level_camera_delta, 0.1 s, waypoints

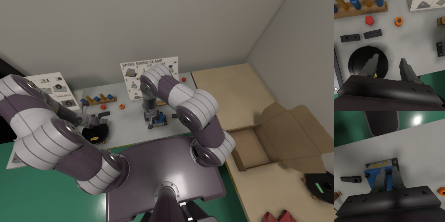R -91 808 334, 0 100 0, -99 0 -17, 20. L -422 737 312, 6 92 38, 99 0 -15, 60. Base. Camera 902, 0 89 46, 100 0 0

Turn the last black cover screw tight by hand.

R500500500500471500500 L501500500 B500499500
